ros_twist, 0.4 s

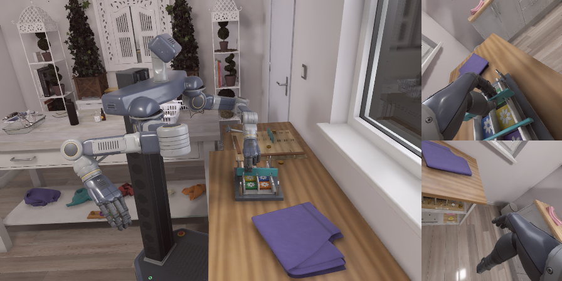R 140 -526 202, 0 0 -100, 96 -27 0, 96, tips 15 -12 123, 21 106 124, 4 106 125, -13 107 122, -28 104 102. L 411 45 103, 2 -4 -100, -33 94 -4, 1, tips 14 -39 124, 24 -54 125, 6 -55 125, -10 -43 55, -22 -42 51. Base. Camera 716 -1077 755, -36 84 -40, 93 37 -5

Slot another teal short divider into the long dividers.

right_twist: {linear: {x: 0.000, y: 0.000, z: 0.000}, angular: {x: 0.00, y: 0.00, z: 0.00}}
right_gripper: {position: 0.096}
right_thumb: {thumb_x: 0.000, thumb_y: 0.000, thumb_z: 0.000}
right_index: {index_x: 0.000, index_y: 0.000, index_z: 0.000}
right_middle: {middle_x: 0.000, middle_y: 0.000, middle_z: 0.000}
right_ring: {ring_x: 0.000, ring_y: 0.000, ring_z: 0.000}
right_little: {little_x: 0.000, little_y: 0.000, little_z: 0.000}
left_twist: {linear: {x: 0.003, y: -0.003, z: -0.006}, angular: {x: 0.06, y: -0.02, z: 0.08}}
left_gripper: {position: 0.000}
left_thumb: {thumb_x: 0.000, thumb_y: 0.000, thumb_z: 0.000}
left_index: {index_x: 0.000, index_y: 0.000, index_z: 0.000}
left_middle: {middle_x: 0.000, middle_y: 0.000, middle_z: 0.000}
left_ring: {ring_x: 0.000, ring_y: 0.000, ring_z: 0.000}
left_little: {little_x: 0.000, little_y: 0.000, little_z: 0.000}
cmd_vel: {linear: {x: 0.000, y: 0.000}, angular: {z: 0.000}}
